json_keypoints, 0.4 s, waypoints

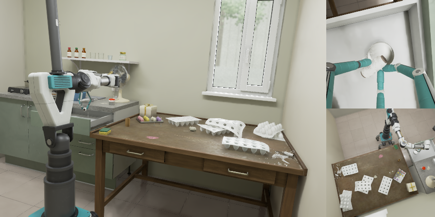R 439 -670 117, 0 0 -100, 60 80 0, 18, tips 0 -29 200, 5 8 199, -7 4 197. Base. Camera -987 913 509, 39 -91 -17, -91 -40 7
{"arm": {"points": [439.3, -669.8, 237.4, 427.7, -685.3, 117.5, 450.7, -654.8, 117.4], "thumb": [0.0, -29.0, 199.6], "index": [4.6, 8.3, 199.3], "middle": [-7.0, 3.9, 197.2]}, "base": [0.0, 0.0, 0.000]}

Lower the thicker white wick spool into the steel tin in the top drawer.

{"arm": {"points": [443.2, -659.4, 150.8, 436.2, -668.9, 30.8, 450.4, -650.2, 30.8], "thumb": [0.0, -22.1, 198.1], "index": [-0.7, -0.3, 196.2], "middle": [-6.0, 3.1, 197.2]}, "base": [0.0, -0.1, 0.000]}
